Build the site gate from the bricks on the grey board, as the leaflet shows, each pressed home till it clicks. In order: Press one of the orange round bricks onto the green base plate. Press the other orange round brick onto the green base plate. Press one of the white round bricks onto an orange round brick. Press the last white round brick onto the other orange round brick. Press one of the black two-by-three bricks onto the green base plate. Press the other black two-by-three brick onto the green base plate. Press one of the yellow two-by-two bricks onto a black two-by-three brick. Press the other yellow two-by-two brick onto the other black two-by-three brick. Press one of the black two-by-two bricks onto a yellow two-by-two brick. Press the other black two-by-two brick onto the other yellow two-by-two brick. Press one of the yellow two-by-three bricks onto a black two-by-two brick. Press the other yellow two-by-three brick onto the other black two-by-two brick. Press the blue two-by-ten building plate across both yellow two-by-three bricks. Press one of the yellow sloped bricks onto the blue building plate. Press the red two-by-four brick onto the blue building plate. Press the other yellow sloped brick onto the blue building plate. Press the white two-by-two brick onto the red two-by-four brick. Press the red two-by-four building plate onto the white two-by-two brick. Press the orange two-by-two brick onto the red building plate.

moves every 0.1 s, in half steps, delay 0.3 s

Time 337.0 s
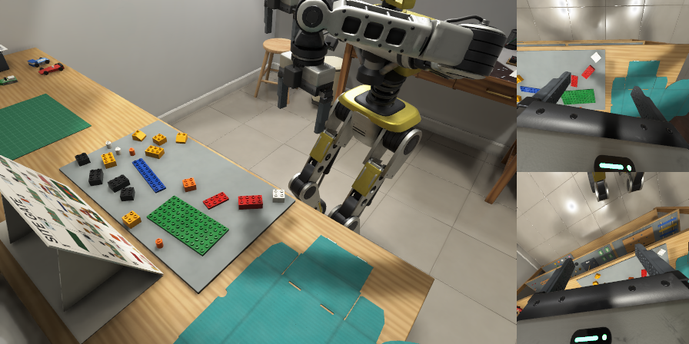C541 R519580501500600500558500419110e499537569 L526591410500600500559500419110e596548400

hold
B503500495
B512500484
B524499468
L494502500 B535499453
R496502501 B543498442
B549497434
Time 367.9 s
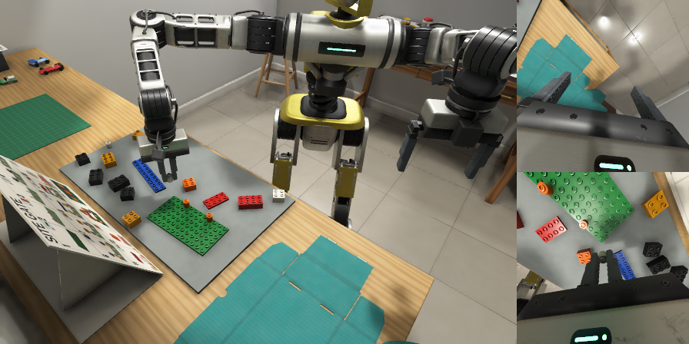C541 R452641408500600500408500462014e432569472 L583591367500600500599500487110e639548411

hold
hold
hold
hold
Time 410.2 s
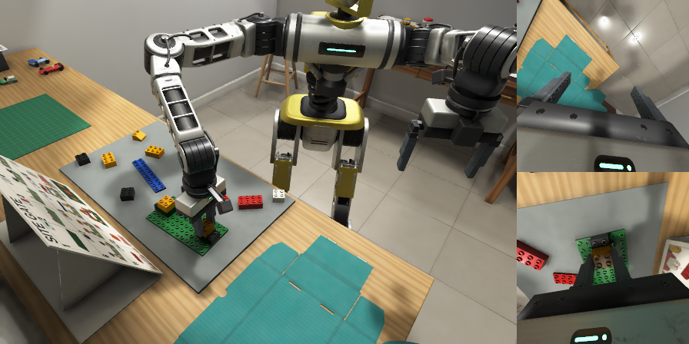C541 R473650379500600500442500418031e447573443 L583592367500600500599500487110e639548412

hold
R499502502500500500513
hold
hold
hold
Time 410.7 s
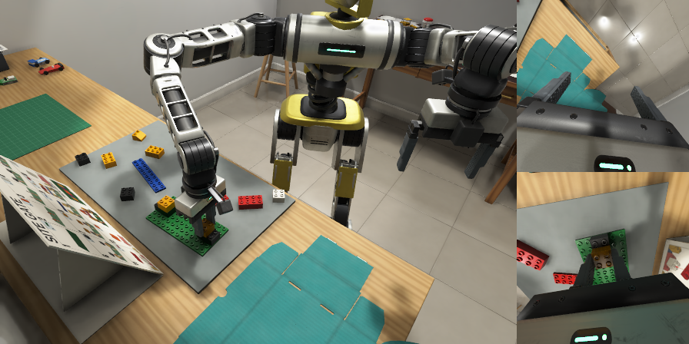C541 R473650379500600500442500418031e447573443 L583591367500600500599500487110e639548412

hold
hold
R498470499500498500500e498480504
R492442503500496500500
R471422516500486500500
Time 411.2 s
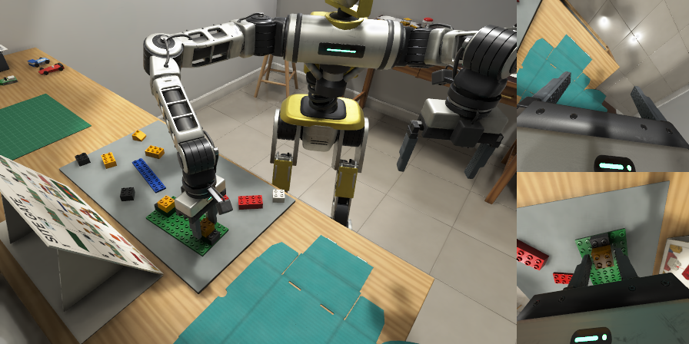C541 R473650380500600500442500418044e447573443 L583591367500600500599500487110e639548412

R444422532502476501504
R418448546500468500500
R401484554500462500500
R395514558502460501500
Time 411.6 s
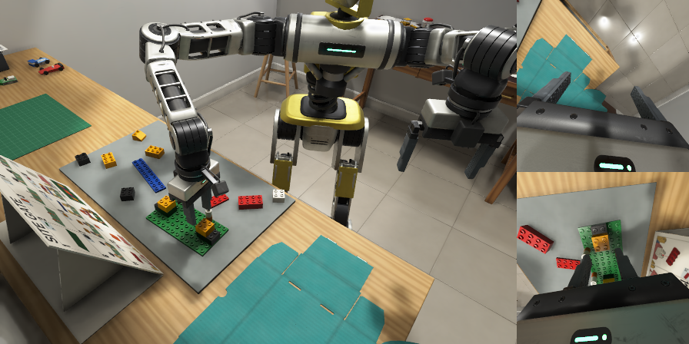C541 R467635383500600500451500413048e443566450 L583591367500600500599500487110e639548412

R395528558502460501500
R397536559500460500500
R398538557500460500500
R398538555500460500500
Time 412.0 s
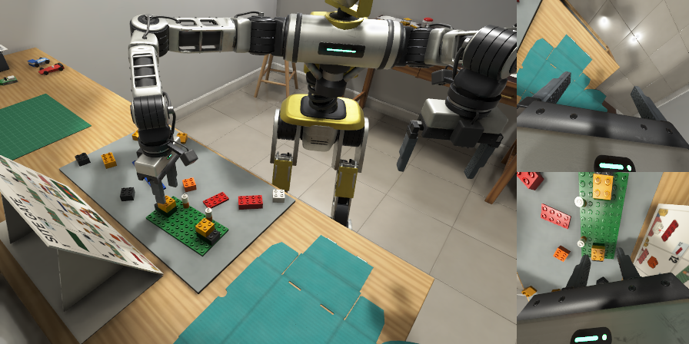C541 R445636395500600500478500402048e434569466 L583591367500600500599500487110e639548412

R404536553502462501500e491508544
R424528543500472500500
R451518526500480500500
R476510514
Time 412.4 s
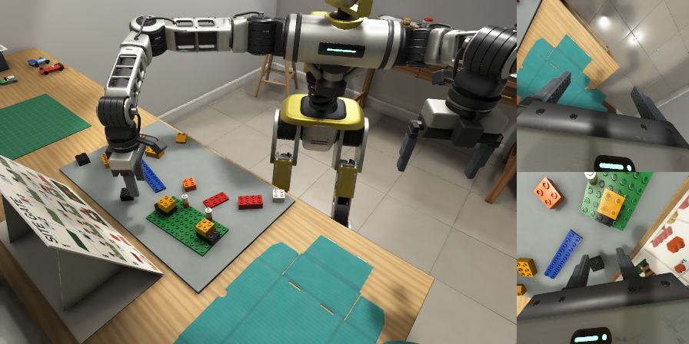C541 R424644408500600500507500400048e431573478 L583591367500600500599500487110e639548412

hold
R500500500
hold
R501504498
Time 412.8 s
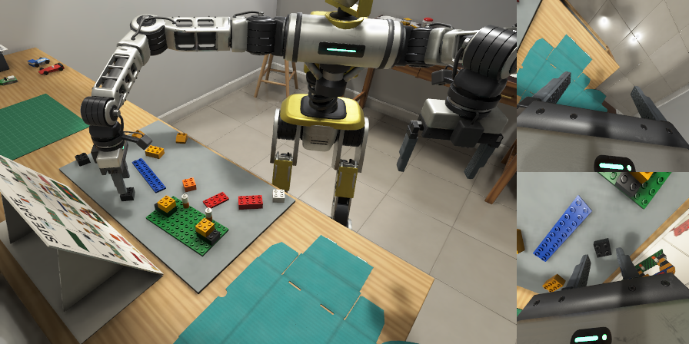C541 R417646412501600500515500401048e430574481 L583591367500600500599500487110e639548412

R503524499
R502544501
R500546500
R498536499
R500520500
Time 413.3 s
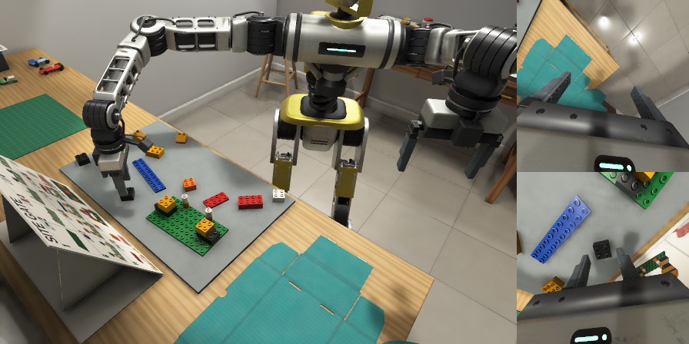C541 R417652412501600500515500401048e430574479 L583591367500600500599500487110e639548412

hold
hold
hold
R500500500499500502460
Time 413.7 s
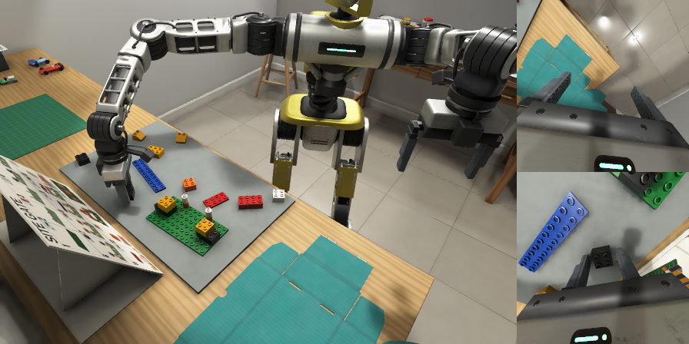C541 R417656412500600500515500401048e431576478 L583591367500600500599500487110e639548412

R500500500500500500460
R500500500500500500460
R500500500500500500490
R500500500500500500490
R500500500500500500490
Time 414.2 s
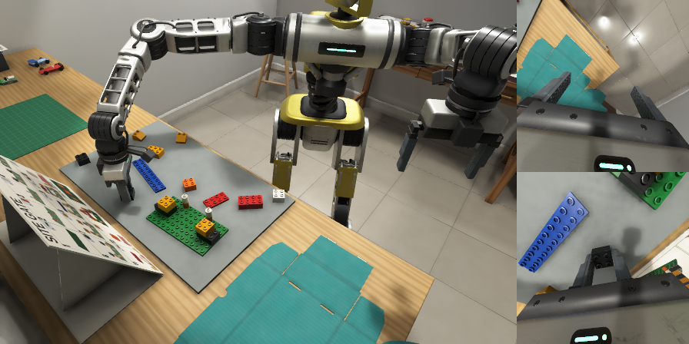C541 R417656412500600500515500401031e431576478 L583591367500600500599500487110e639548412

R500500500
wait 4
R503472499
R509442495500504500500
R533422480500516500500
R562422464500526500500
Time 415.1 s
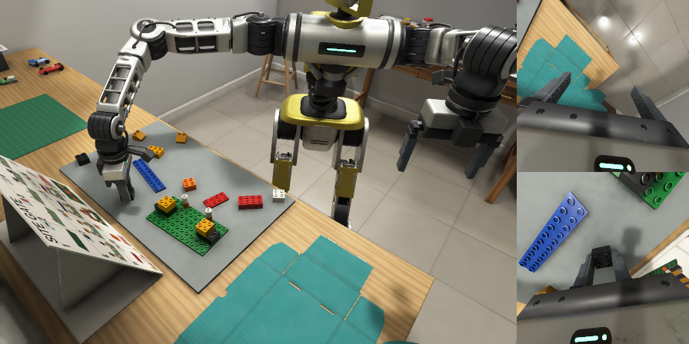C541 R417656412500600500515500401031e431575479 L583591367500600500599500487110e639548412

R586442451500534500500e509476465
R600466444500538500500
R606484440500540500500
R608494439501542498500
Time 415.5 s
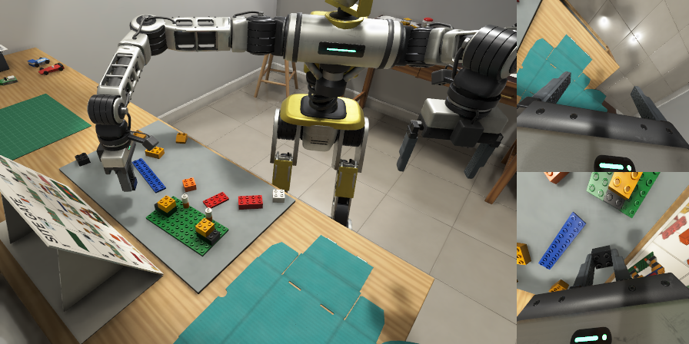C541 R426640406500600500502500400031e431571476 L583591367500600500599500487110e639548412

R608496439501542498500
R607498438500542500500
R606502440500542500500e548486423
R599510446498538499500
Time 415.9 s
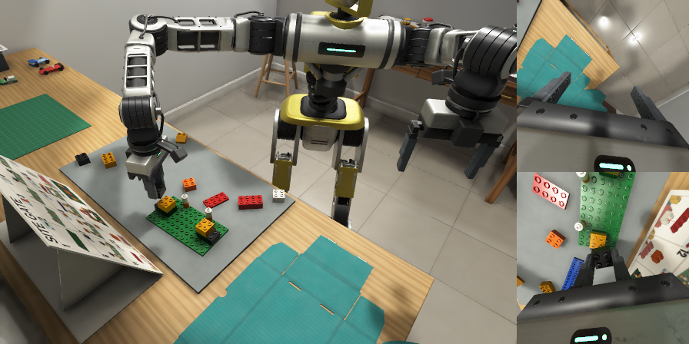C541 R449636393500600500472500404031e437568460 L583591367500600500599500487110e639548412

R567522462498526499500
R533532480498514499500
R510524493500506500500
R503508499500502500500
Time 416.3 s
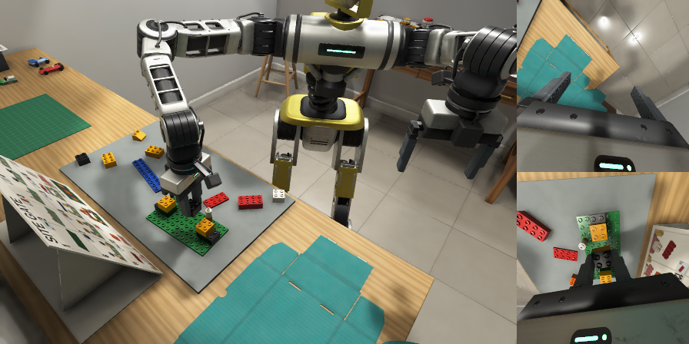C541 R472639380500600500445500417031e446567445 L583591367500600500599500487110e639549412

hold
hold
R499506502
R499512502
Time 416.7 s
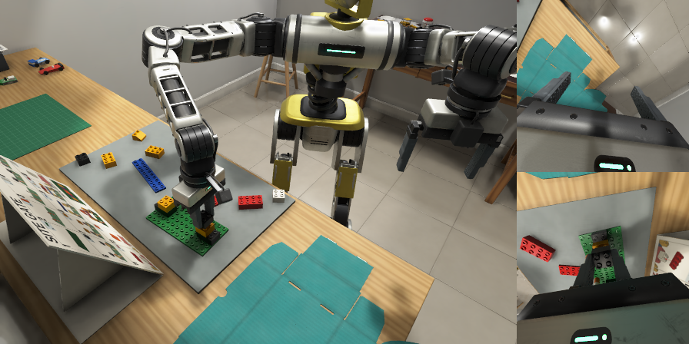C541 R473642379500600500442500418031e447569444 L583591367500600500599500487110e639549412

R499514502
R499514502
R500516500
R500520500
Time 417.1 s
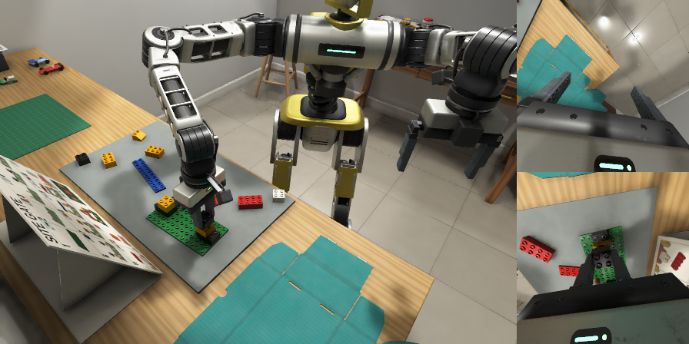C541 R473643379500600500442500418031e447570444 L583591367500600500599500487110e639549412

R500526500
R499526502
hold
R499524502
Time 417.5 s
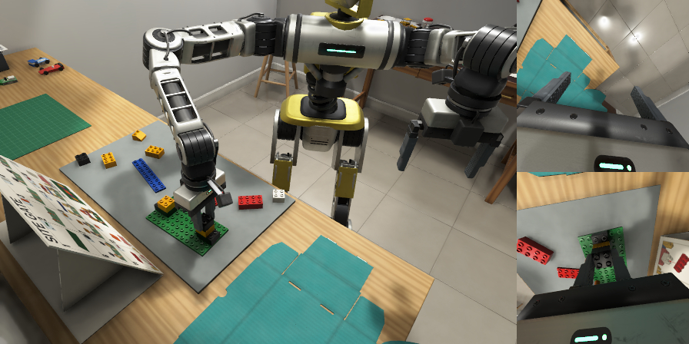C541 R473645379500600500442500418031e447570443 L583591368500600500599500487110e639549412

R499514502
R499506502
R499504502
hold
R500502500
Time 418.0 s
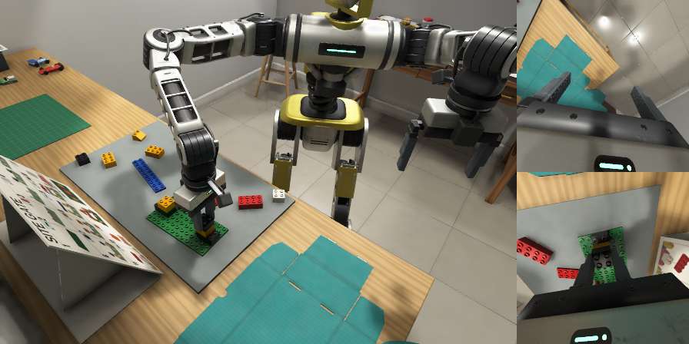C541 R473645379500600500442500418031e447570444 L583592368500600500599500487110e639549412

hold
R500502500500500500513
hold
hold
hold
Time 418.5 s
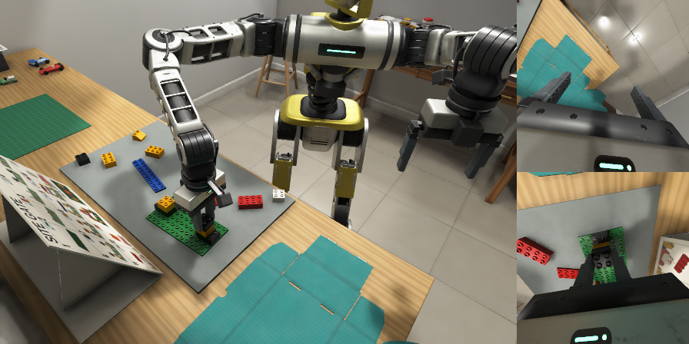C541 R473645379500600500442500418044e447570444 L583591367500600500599500487110e639549412

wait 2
R497474503
R488448508500502500500
R457444527500504500500
R427460551500506500504
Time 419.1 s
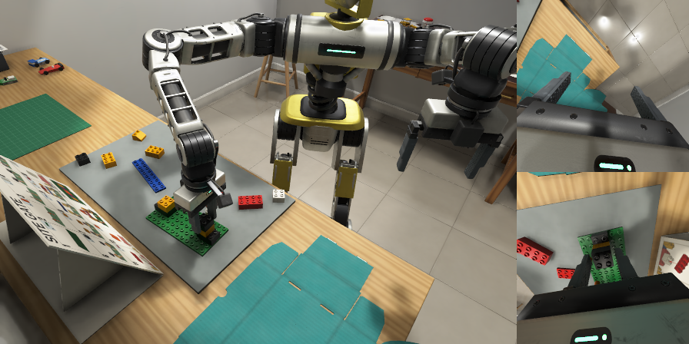C541 R473643380500600500442500418044e447570444 L583591367500600500599500487110e639549412

R407482561500508500500e451492581
R402502563502508501500
R401512565502508501500
R400514567500508500500
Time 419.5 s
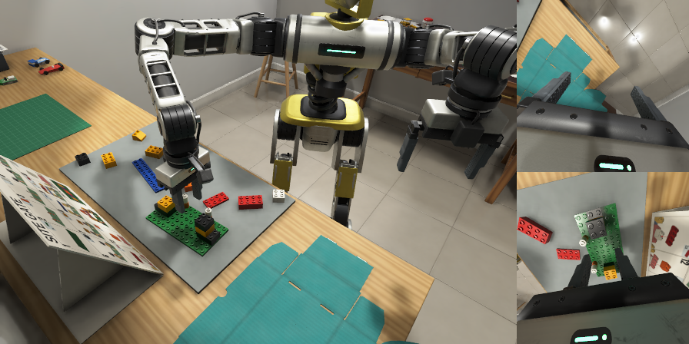C541 R459634389500600499439499421044e438567457 L583591367500600500599500487110e639549412

R401514565500508500500
R401514565500508500500
R401514565502508501500
R401514565502508501500
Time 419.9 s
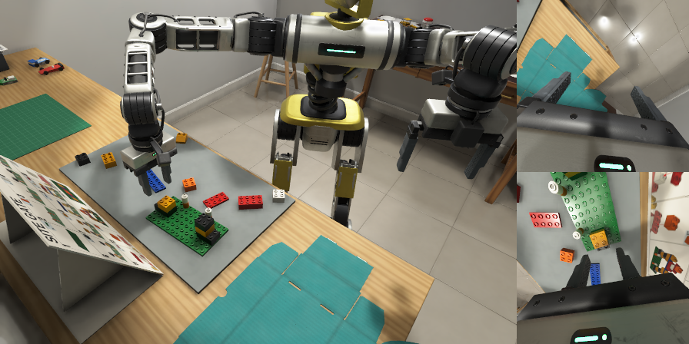C541 R438637403500600500434500425048e432570474 L583591368500600500599500487110e639549412

R401514565500508500500
R401514565500508500500
R401514565500508500500
R401514565502508501500
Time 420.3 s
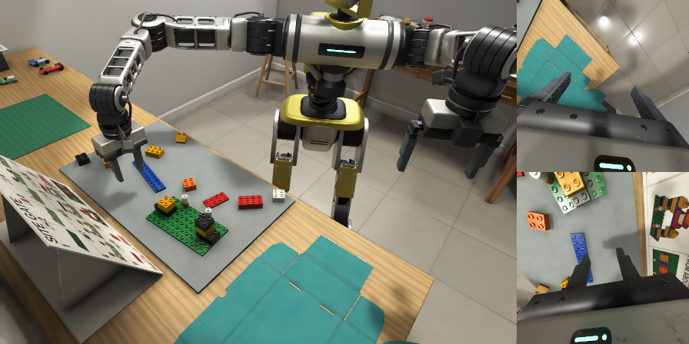C541 R417640418500600500430500429048e429574488 L583591367500600500599500487110e639549412

R401514565501508503500
R403514566499508502500
R403514564500506500500
R407514561500506500500
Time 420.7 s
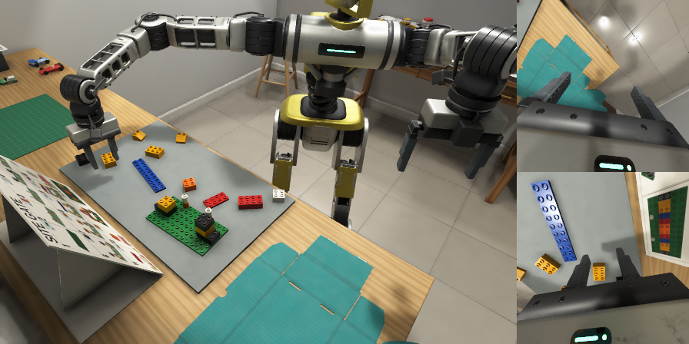C541 R395643433500600500426500433048e430576495 L583591367500600500599500487110e639549412

R427510546501506503500
R451506531501504503500e498496479
R476502514e499496487
Re500498496
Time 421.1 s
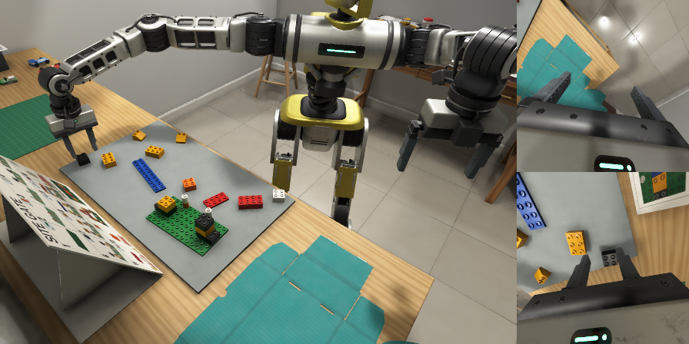C541 R375646446500600500422500437048e429577492 L583591367500600500599500487110e639549412

hold
R500500500
R500504500
R500524500
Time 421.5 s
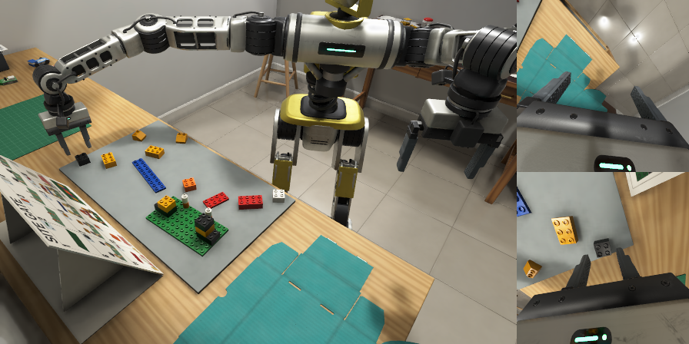C541 R374646447500600500422500437048e429576490 L583591367500600500599500487110e639548412

R500544500
R500546500
R500534500
R500518500
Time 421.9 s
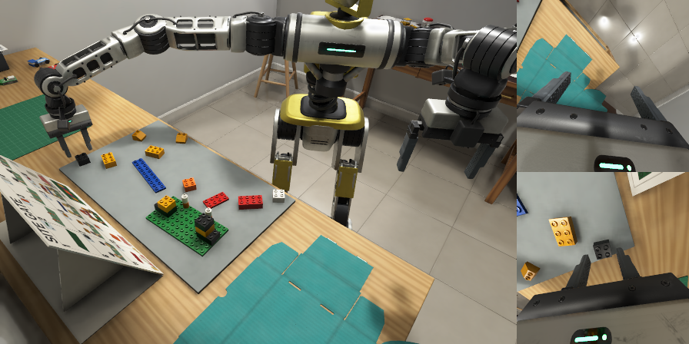C541 R373651448500600500422500437048e429577489 L583591367500600500599500487110e639548412

hold
hold
R500500500
R500500500500502500460
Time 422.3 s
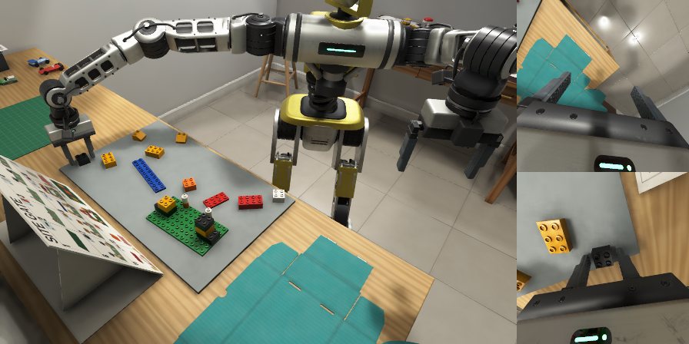C541 R373656447500600500422500437048e430578487 L583591367500600500599500487110e639548412

R500500500500502500460
R500500500500500500460
hold
hold
hold
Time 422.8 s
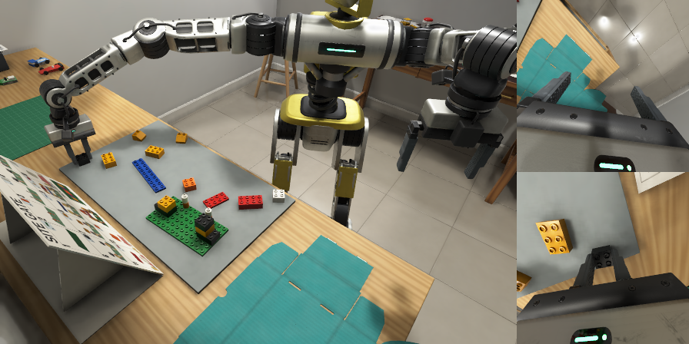C541 R373656447500600500422500438031e430578487 L583591367500600500599500487110e639548412

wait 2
R509474495
R522448486500498500500
R556448464498494499500
R589464443501490498500
R605474431501488498500
R609478428500488500500
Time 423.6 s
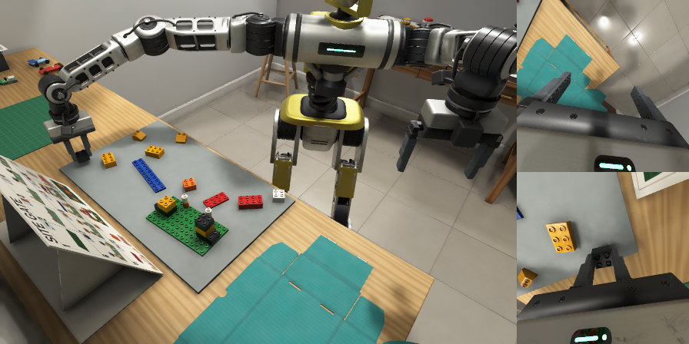C541 R377649445500600500422500437031e429576493 L583591367500600500599500487110e639548412

R609482428500488500500
R611482429501488498500
R611484429499488497500e500484461 Le498500499
R609484428499488497500
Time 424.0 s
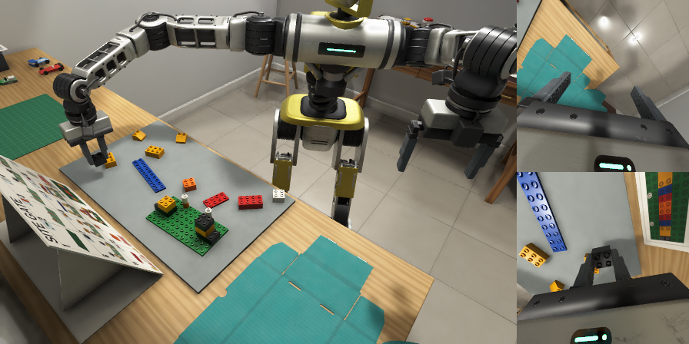C541 R402643428499600500429500430031e429576494 L583591367500600500599500487110e639548412

R607480427500488500500
R610484431500488500500
R607488432498488499500
R599494435499488497500
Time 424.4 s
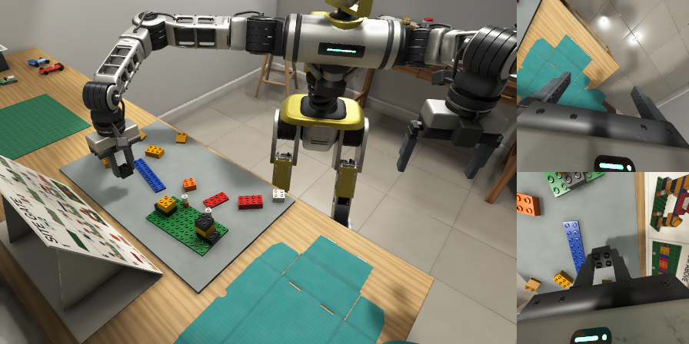C541 R425639412500600500436500424031e430572483 L583591367500600500599500487110e639548412

R571514455501492498500
R537528475500496500500
R512522492
R503508499
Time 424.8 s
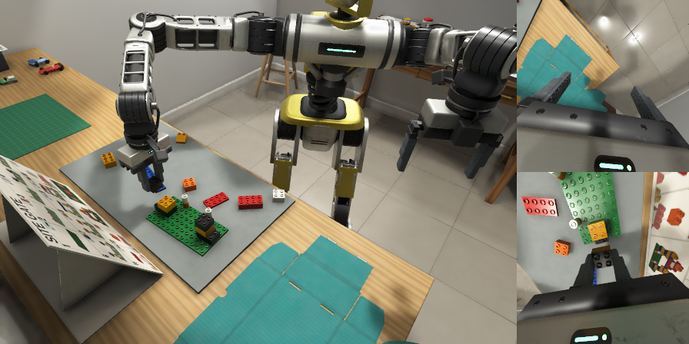C541 R446638399500600500442500419031e433569468 L583591367500600500599500487110e639548412

hold
R498500499
hold
hold
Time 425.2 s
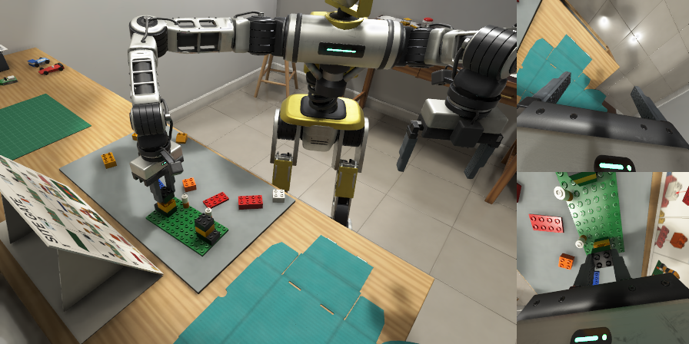C541 R447641398500600500442500418031e434570467 L583591367500600500599500487110e639548412

R500506500
R500512500
R499514502
R499514502
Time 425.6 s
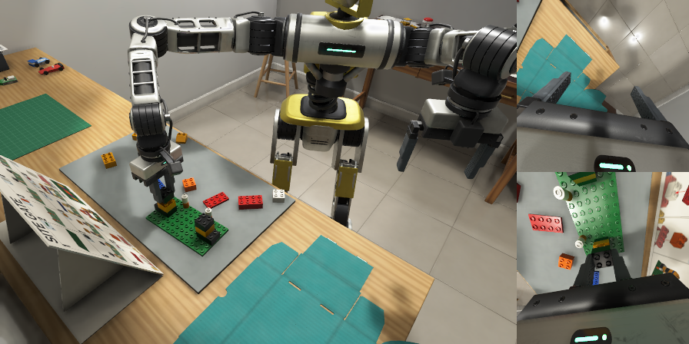C541 R447641398500600500442500418031e434570467 L583591367500600500599500487110e639548412

R500516500
R500520500
R500526500
R499526502
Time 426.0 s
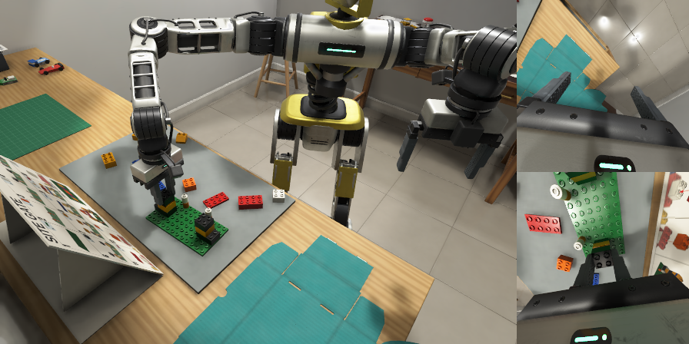C541 R447644398500600500442500418031e434571466 L583591368500600500599500487110e639548412

hold
R499524502
R499516502e502496496
R499506502
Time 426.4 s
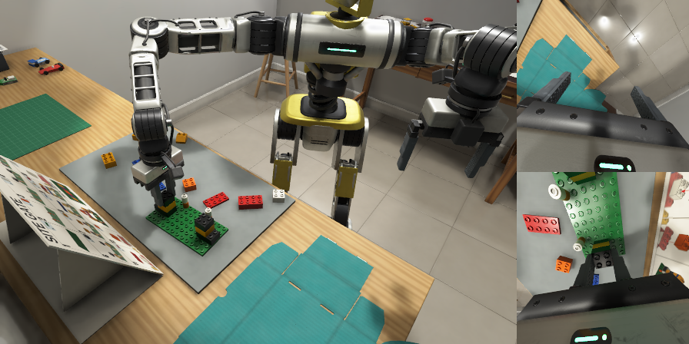C541 R447645398500600500442499418031e434571466 L583591368500600500599500487110e639548412

R499504502
hold
R500502500
hold
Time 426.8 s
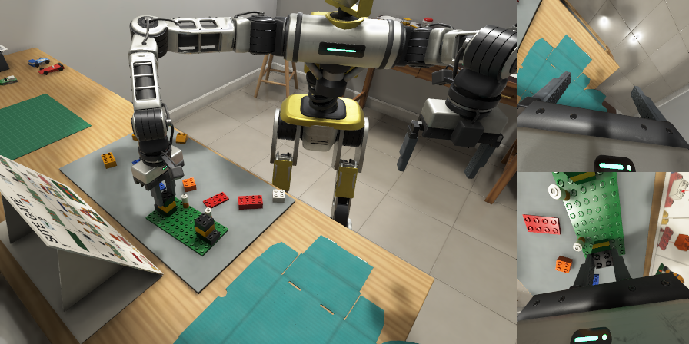C541 R447645398500600500442499418031e434570466 L583592367500600500599500487110e639548412

R500502500501500498513
hold
R500502500500500500500
hold
hold
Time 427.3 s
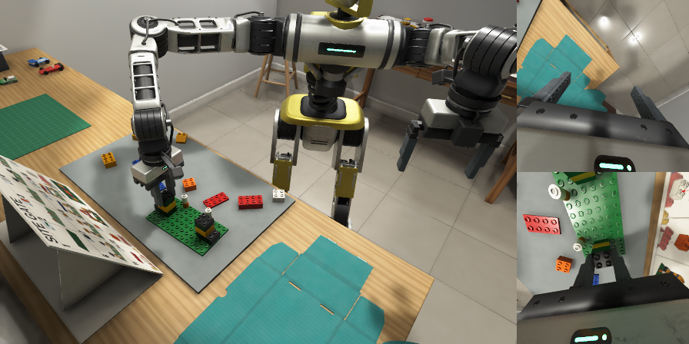C541 R447645398500600500442500418044e434570466 L583591367500600500599500487110e639548412

hold
R497470503500502500500
R490442508500504500500
R463434534500508500500
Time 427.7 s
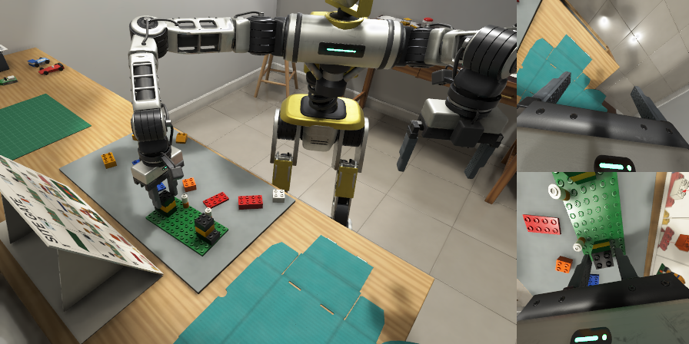C541 R447645398500600500442500418044e434570466 L583591367500600500599500487110e639548412

R432448559500514500504
R411480576500520500500
R406510583500520500500
R405528585502520501500
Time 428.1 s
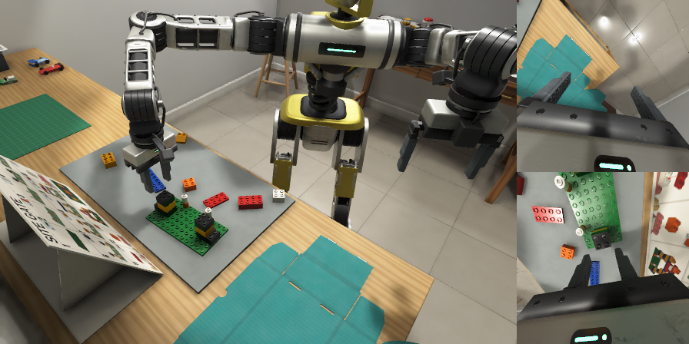C541 R437632407500600499436499423048e431569476 L583591367500600500599500487110e639548412

R405534585502520501500
R405534585502520501500
R406532583500520500500
R407532581500520500500
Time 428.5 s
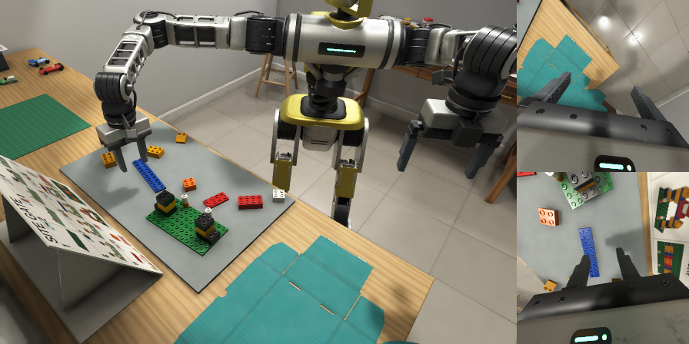C541 R419637423500600500426500433048e429575494 L583591367500600500599500487110e639548412

R410532578500520500500e508516536
R431524561502516501500e505512524
R453516540499510502500e502506514
R478508521e501504507
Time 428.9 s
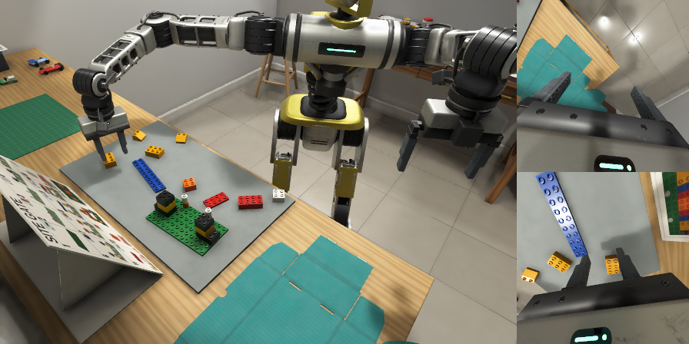C541 R397645443501600500416501446048e431579505 L583591367500600500599500487110e639548412

hold
R501500498502500501500
hold
hold
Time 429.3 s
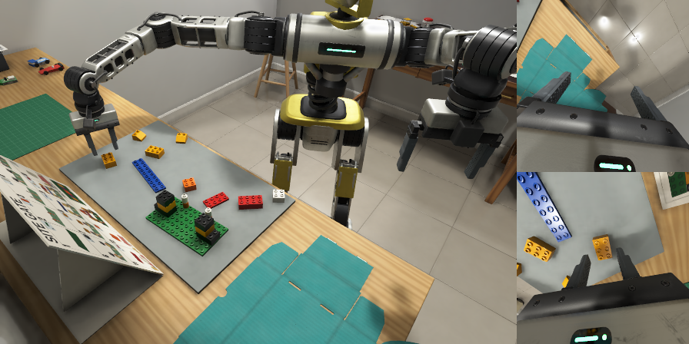C541 R393646447500600499414500449048e431580508 L583591367500600500599500487110e639548412

R500524500
R500546500
R500546500
R500534500
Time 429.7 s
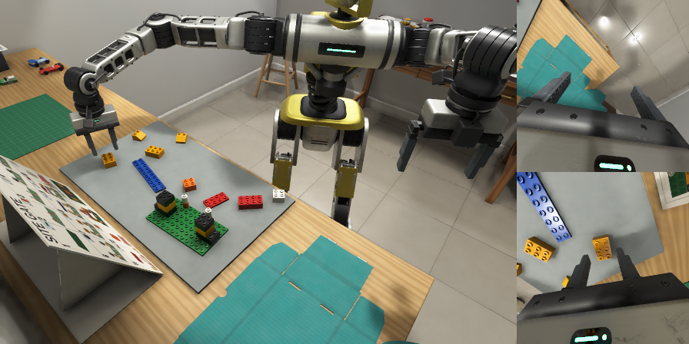C541 R393648447500600500414500449048e431579507 L583591368500600500599500487110e639548412

R501518498
hold
hold
hold
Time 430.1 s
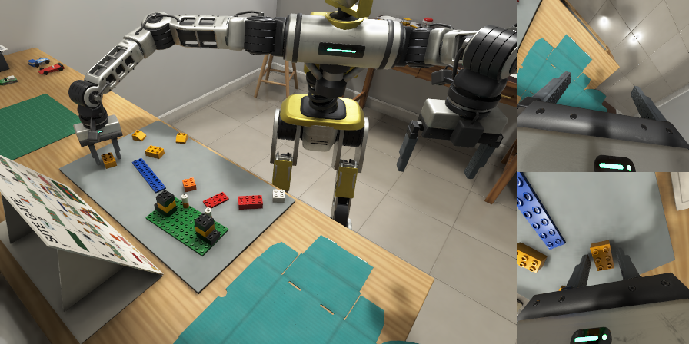C541 R393656447500600500414500449048e431579504 L583591367500600500599500487110e639548412

R500500500500500500460
R500500500500500500460
R500500500500500500460
R500500500500500500490
R500500500500500500490
R500500500500500500490
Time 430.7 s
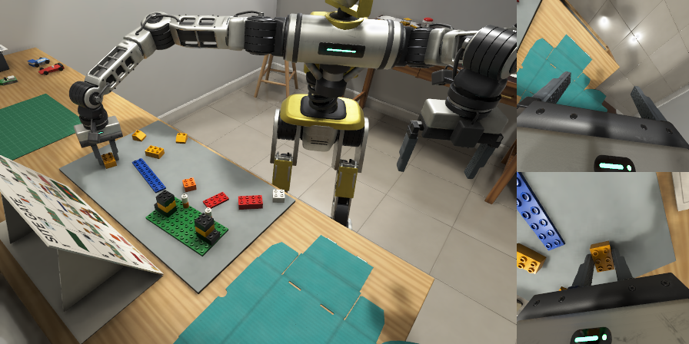C541 R393656447500600500414500449031e431579504 L583591367500600500599500487110e639548412

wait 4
R507472494
R518446484500496500500
R548444456500488500500
R579454430500482500500
R595462415500480500500
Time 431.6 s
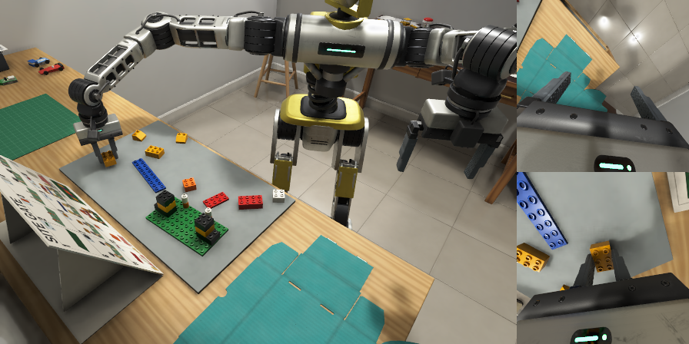C541 R396649444500600500415500447031e431579506 L583591368500600500599500487110e639548412

R598468414500480500500
R598472414501480498500
R598472414501480498500
R598470414499480497500e505470421 Le502500501
